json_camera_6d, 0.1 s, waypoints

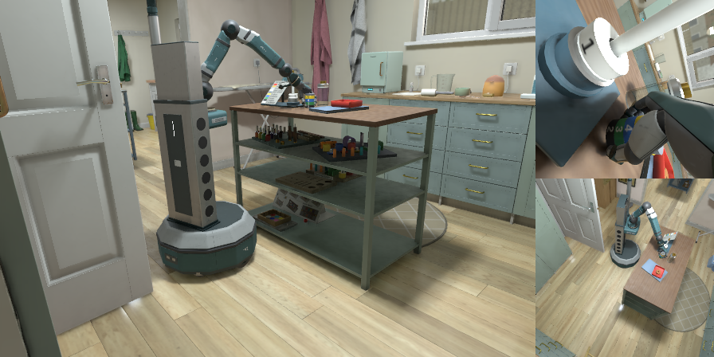R 238 -421 1993, 31 95 -1, 75 -24 62, 47, tips 16 15 124, 20 77 125, 4 76 125. Base. Camera 1050, -4 -95 -30
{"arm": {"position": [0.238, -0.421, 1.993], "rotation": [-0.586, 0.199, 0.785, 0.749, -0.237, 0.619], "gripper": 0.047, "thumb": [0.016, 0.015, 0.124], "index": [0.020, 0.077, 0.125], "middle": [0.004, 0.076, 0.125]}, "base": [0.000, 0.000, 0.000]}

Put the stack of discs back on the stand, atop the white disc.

{"arm": {"position": [0.238, -0.424, 1.990], "rotation": [-0.596, 0.200, 0.777, 0.742, -0.232, 0.629], "gripper": 0.032, "thumb": [0.016, 0.029, 0.122], "index": [0.020, 0.067, 0.124], "middle": [0.004, 0.065, 0.123]}, "base": [0.000, 0.000, 0.000]}
